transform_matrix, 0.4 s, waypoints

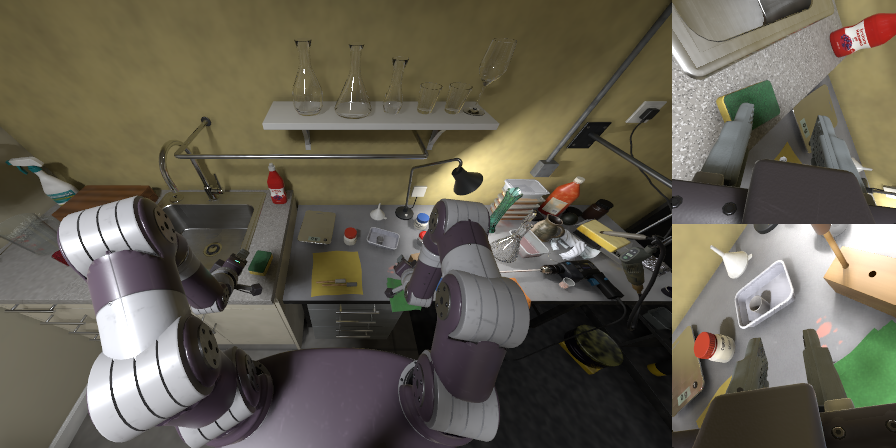R 473 -258 976, 81 -13 -57, -44 -77 -46, 33. L 418 311 1079, 82 12 -57, 52 -58 63, 51. Base. Head 0 48. Camera 21 0 1695, 67 0 -74, 0 -100 0
right matrix: 0.382 -0.440 0.813 0.473 -0.620 -0.774 -0.128 -0.258 0.685 -0.455 -0.569 0.976; gripper: 0.033
left matrix: 0.255 0.520 0.815 0.418 0.806 -0.580 0.117 0.311 0.533 0.628 -0.567 1.079; gripper: 0.051
base: 0.000 0.000 0.000
head: -0.002 0.838

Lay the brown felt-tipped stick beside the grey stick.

right matrix: 0.295 -0.279 0.914 0.510 -0.237 -0.948 -0.213 -0.329 0.926 -0.154 -0.346 0.975
left matrix: 0.255 0.520 0.815 0.418 0.807 -0.579 0.117 0.311 0.533 0.628 -0.567 1.079
